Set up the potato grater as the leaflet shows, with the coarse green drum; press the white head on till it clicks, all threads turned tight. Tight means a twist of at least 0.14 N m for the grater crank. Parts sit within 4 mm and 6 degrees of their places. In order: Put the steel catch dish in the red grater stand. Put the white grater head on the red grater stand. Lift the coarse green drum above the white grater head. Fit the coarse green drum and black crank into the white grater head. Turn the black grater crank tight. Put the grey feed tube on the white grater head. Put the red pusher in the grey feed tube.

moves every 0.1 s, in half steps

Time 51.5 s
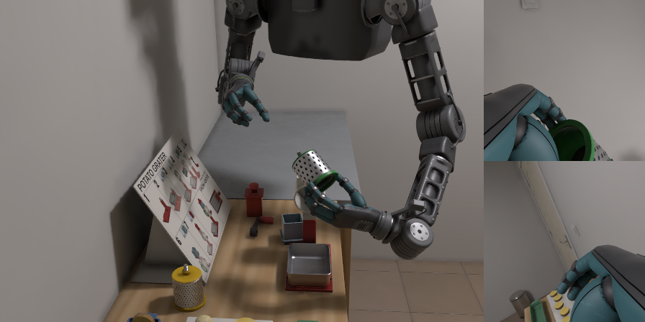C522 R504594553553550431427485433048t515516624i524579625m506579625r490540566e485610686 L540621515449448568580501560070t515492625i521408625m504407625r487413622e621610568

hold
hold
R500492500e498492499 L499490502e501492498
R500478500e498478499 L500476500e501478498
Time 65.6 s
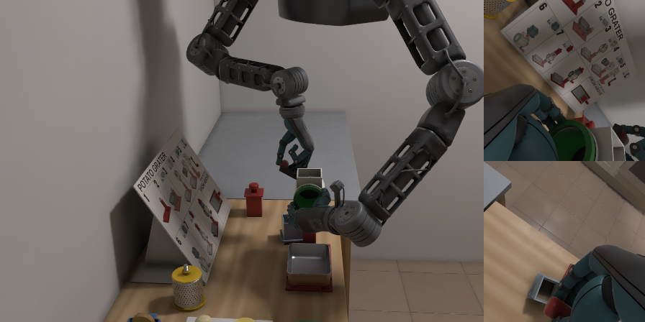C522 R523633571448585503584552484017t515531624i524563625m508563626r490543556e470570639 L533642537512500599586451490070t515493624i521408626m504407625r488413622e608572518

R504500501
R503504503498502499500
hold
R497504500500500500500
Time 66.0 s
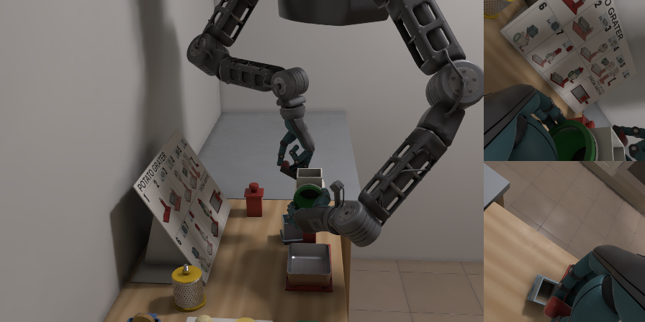C522 R523633571448585502584552483016t515531624i524563625m508563626r490543556e470570639 L533642537512500599586451490070t515493624i521408626m504407625r488413622e608572518

hold
R496500502
R495498503
R495498503
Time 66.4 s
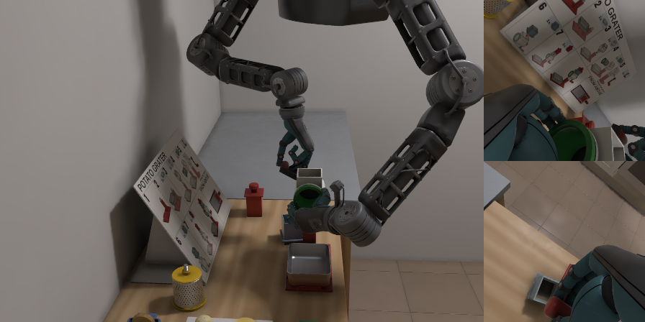C522 R522633571448585502584552483016t515532624i524563625m508563626r490543556e470570639 L533642537512500599586451490070t515493624i521408626m504407625r488413622e608572518

R497496503
R498498499
R498502496501498498500
R494506495501496490500
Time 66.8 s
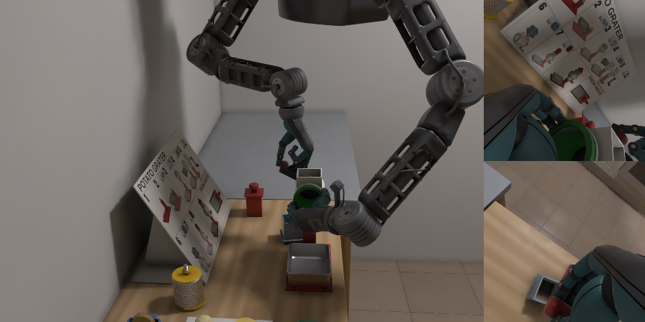C522 R522633570449586502585551485017t516531624i524563625m508563626r490543556e470570639 L533642537512500599586451490070t515493624i521408626m504407625r488413622e608572518

R491510495499496479500
R484522497498496462500
R482532500495494446500
R482538500491496435500
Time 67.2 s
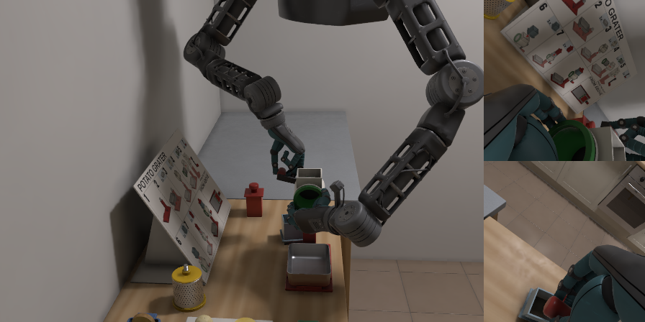C522 R520639570478597499597522488017t517531624i524563625m508562626r490543556e467570647 L533642537512500599586451490070t515493624i521408626m504407625r488413622e608572518

R484542500489500431500
R489542501490500434500
R496538502490498443500
R499528504492498457500
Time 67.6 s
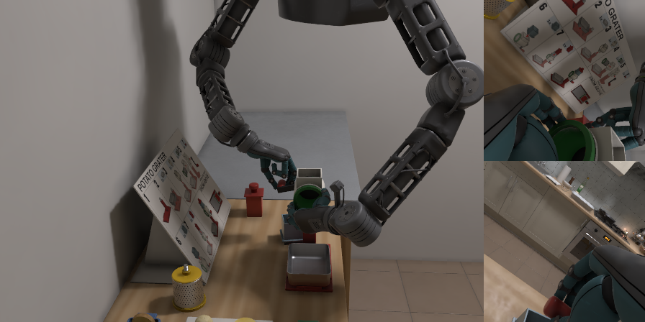C522 R520648570522597493597477489016t517531624i524563625m508562626r490543556e470574655 L533642537512500599586451490070t515493624i521408626m504407625r488413622e608572518

R504518508494500469500
R502510510
R502504510 Lt501463493r501505500
hold
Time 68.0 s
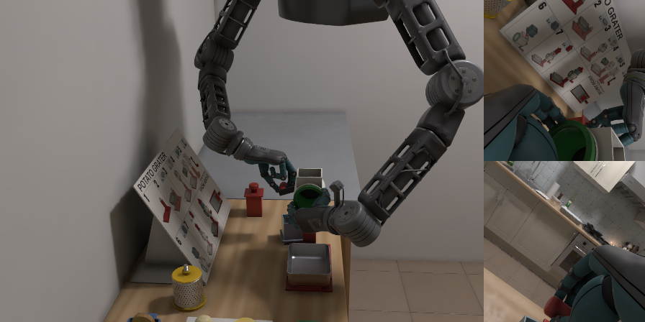C522 R520649571531595491594468489017t517531624i524563625m508562626r490543556e473576656 L533642537512500599586451489070t515493624i521408626m504407625r488413622e608572518

hold
hold
R499502502t502518494i498491497m498491496
R500502497t499500500i500499500m500499500
R500500497t500498500i500502500m500502500
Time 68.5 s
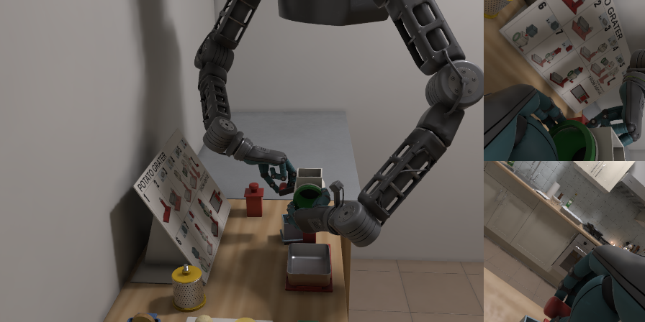C522 R520649571531595491594468489018t516530625i524563625m507563626r490543556e474576655 L533642537512500599586451489070t515493624i521408626m504407625r488413622e607572518

Rt500497500i500505500m501504500
Rt500491499i500511500m500511499r500499502
Rt499478499i500521500m500521499r500498506
Rt499476499i500521500m499523499r500497507
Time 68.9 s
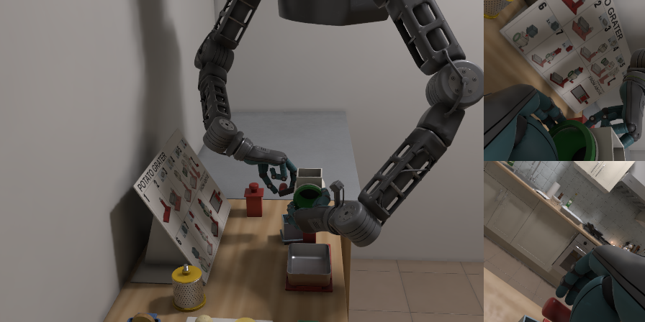C522 R520649571531595492594468489040t516519624i524575626m508574625r490542558e474576655 L533642537512500599586451490070t515493624i521408626m504407625r488413622e608572518

R499500502t499484500i500514500r500498506
R497494503t499494500m499507500r500499504 L500502503
R495486503497498500500r500500503
R498478506485496508500 L500502500
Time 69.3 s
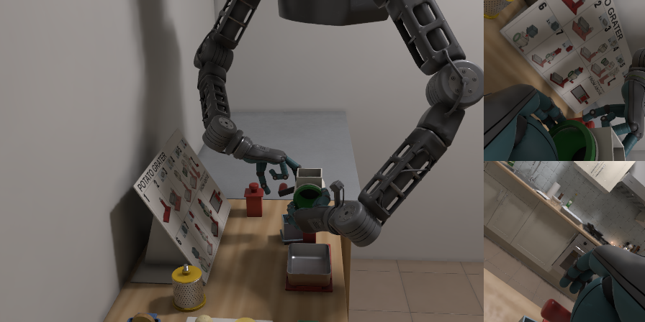C522 R520648571531595491594468489071t515504624i524589626m507590625r490540564e473576656 L533642537512500599586451490070t515493624i521408626m504407625r488413622e608572518

R505476507470494517500
R515484510455490525500
R522494508445488532500
R528498507439486535500 L500502500
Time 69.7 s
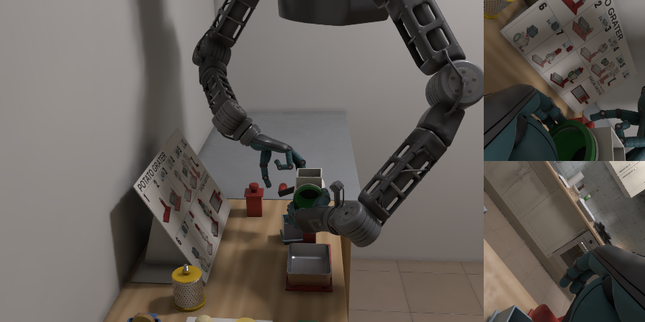C522 R522644571516592464599485504071t515504624i524589626m506590625r490540566e471575667 L533642537512500599586451490070t515493624i521408626m504407625r488413622e608572518

R528500507437486536500
R526500506437486536500
R523502506442486532500 Lt502463493m500511500r500504500
R517500504455490525500
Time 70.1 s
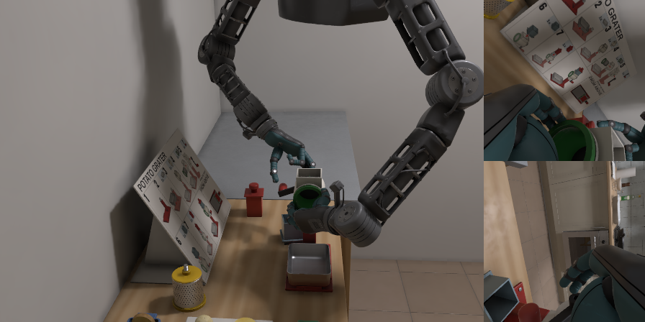C522 R527643571500568427598515515071t515504624i524589626m506590625r490540566e475575680 L533642537512500599586451490070t515493624i521408626m504407626r488413622e607572518

R510504503470494517500
R504522501485498508500
R503542500
R510558498
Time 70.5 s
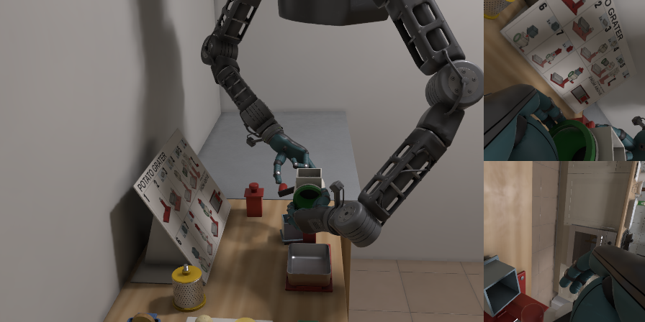C522 R528647571497557418596525514071t515504624i524589626m506590625r490540566e477576682 L533642537512500599586451490070t516493624i521408626m504407626r488413622e607572518

R524570496
R555578494
R584578489
R610554487 Lr501503500
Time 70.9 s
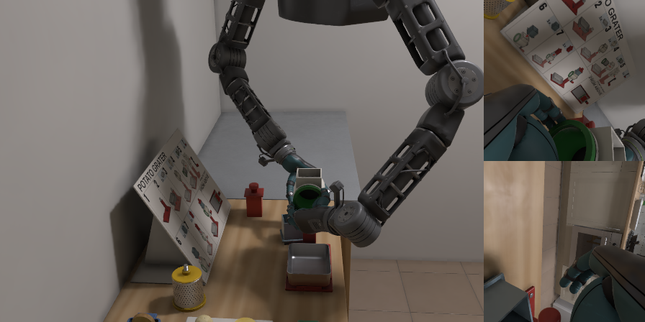C522 R539663569497557418596525514071t515504624i524589626m506590625r490540566e485582673 L533642537512500599586451490070t516493624i521408626m504407626r488413622e607572518

R618522486t501501500
R614480488
R600444489e595516524
R569412492e573506537
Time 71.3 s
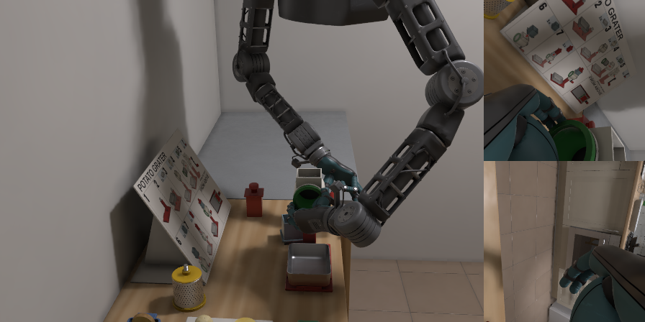C522 R563660566497557418596525514072t515503624i524589626m506590625r490540566e504587673 L533642537512500599586451490070t516493624i521408626m504407626r488413622e607572518

R535392495e546500541 L500500500500500500500
R495384503t499504501e511494540
R461386506t498505501e479490537
R423404509t495506501e449486533 Lt500463493m500511499r501505500
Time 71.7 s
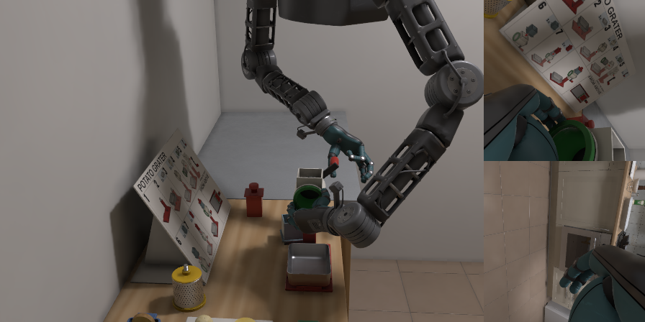C522 R563637566497558418596524514072t520503624i524589626m506590625r490540566e508586681 L533642537513500599586451489070t515492624i521408626m504407626r488412622e607572518

R399428509e427480528 L500500503
R379470514t494502500e414474525
R378508515t499499500e414470522
R395550514t501497500e431474511
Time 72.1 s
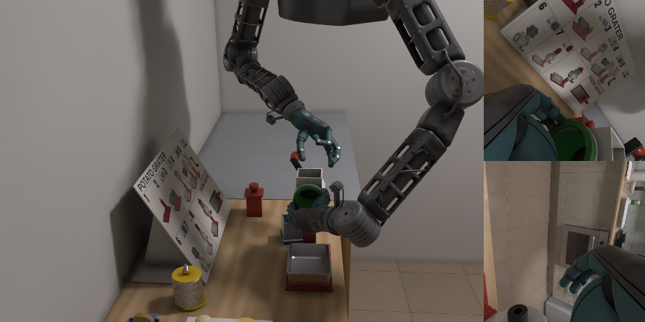C522 R540630569497557418596524514067t513507625i524589626m506590625r490540566e491581687 L533642537512500599586451490070t515492624i521408626m503407626r488413622e607572518

R418582508e453484497
R458606504t502497499e481498482
R493616499t501499499e507512467
R538612495e533524457
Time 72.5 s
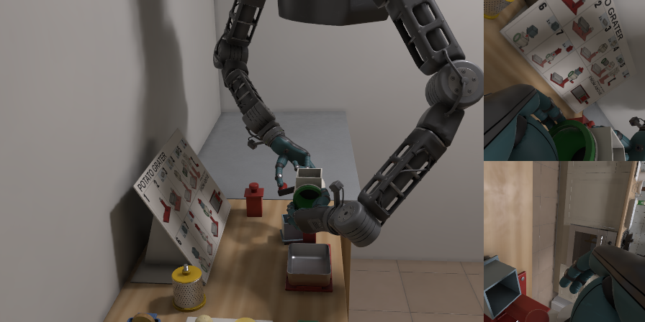C522 R529651570497557418596525514070t515504624i524589626m506590625r490540566e486580683 L533642537512500599586451490070t515492624i521408626m503407626r488413622e607572518

R572596492e552530453
R603568489500498500500e569528458
R615538487e578524466
R618498486e585518485
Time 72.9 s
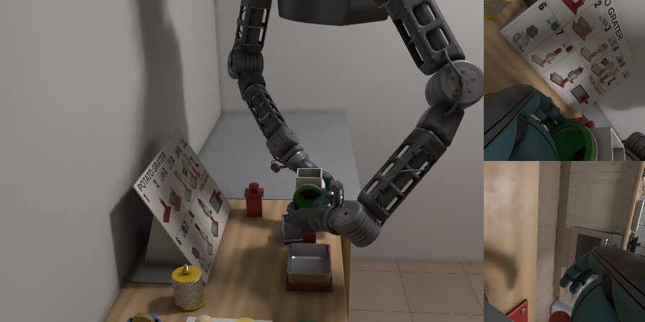C522 R546665568498557418596525515071t515504624i524589626m506590625r490540566e500586674 L533642537512500599586451489070t515492624i521408626m503407626r488413622e607572518

R610460487t501501501
R584424489
R552400494t500502501
R513386500e531494541
